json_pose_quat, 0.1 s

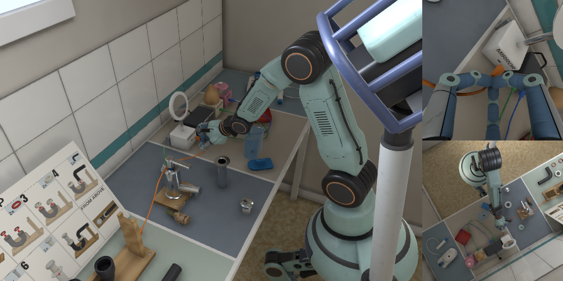R 450 -260 60, 66 -34 -67, -14 -93 34, 0, tips 0 -9 133, 5 3 131, -8 6 133. Base. Camera 198 724 855, 17 -77 -62, -98 -19 -3
{"arm": {"position": [0.450, -0.260, 0.060], "rotation": [0.186, 0.914, -0.003, 0.360], "gripper": 0.000, "thumb": [0.000, -0.009, 0.133], "index": [0.005, 0.003, 0.131], "middle": [-0.008, 0.006, 0.133]}, "base": [0.000, 0.000, 0.000]}

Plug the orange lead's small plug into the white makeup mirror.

{"arm": {"position": [0.445, -0.269, 0.037], "rotation": [0.176, 0.926, 0.008, 0.334], "gripper": 0.001, "thumb": [0.000, 0.002, 0.125], "index": [-0.006, -0.003, 0.122], "middle": [0.005, -0.003, 0.121]}}
